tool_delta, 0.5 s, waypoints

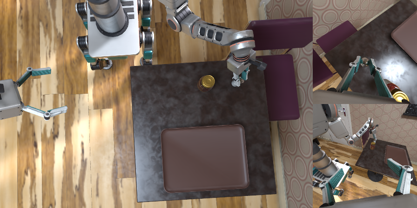R -326 745 120, 78 56 29, 47 -23 -85, 144. L 374 1036 209, 30 89 -34, -75 0 -66, 32. Camera 1125, -1 100 9, 100 1 0

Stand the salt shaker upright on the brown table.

R500500500500500500501 L498500503500500500540
